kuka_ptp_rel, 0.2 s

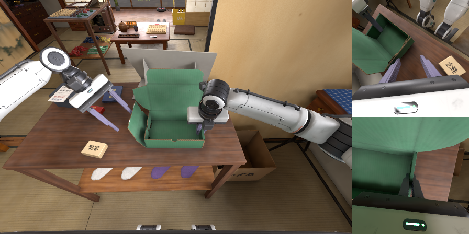R joints 63 29 -75 103 55 -91 68, 482 -103 783, 22 0 -98, 0 -100 0, 9. L joints 60 49 -54 87 99 -90 80, 480 200 861, -11 -50 -86, -74 62 -26, 70. Torso joints 311. Base. Head 0 50. Camera 147 0 1275, 64 0 -77, 0 -100 0

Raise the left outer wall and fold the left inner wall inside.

R: PTP_REL {A1 0.01, A2 -0.04, A3 0.03, A4 -0.11, A5 0.01, A6 0.01, A7 -0.08}
R: GRIP(6.3)
L: PTP_REL {A1 2.66, A2 -1.98, A3 -1.64, A4 3.19, A5 -4.15, A6 -1.61, A7 -0.28}
L: GRIP(70.3)
